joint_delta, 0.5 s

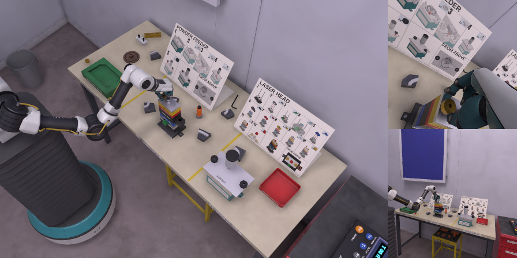R joints 46 21 88 16 -96 5, 597 -378 227, 0 0 -100, 99 -13 0, 6, tips 5 31 124, 26 60 126, 6 45 70, -10 42 62, -21 40 56. Torso joints 390. Base. Camera -19 -1217 1503, 38 39 -84, 72 -70 0

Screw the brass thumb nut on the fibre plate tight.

R500500501499499500494t515511496i493490496m500500500l500500500 B500500500
